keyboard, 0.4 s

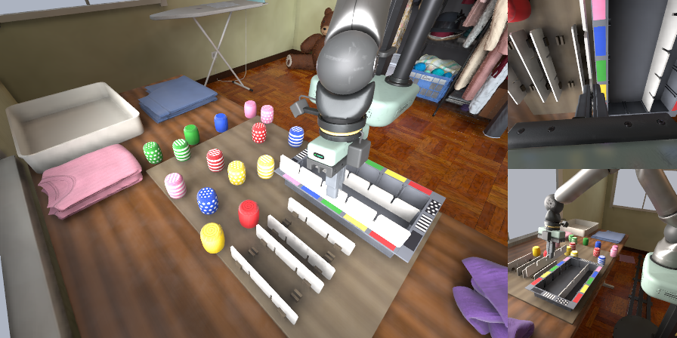R 149 327 288, 12 98 -13, 73 1 69, 2. Camera 450, -1 69 73, 100 1 0

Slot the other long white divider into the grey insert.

> d53 f11 w50 x2
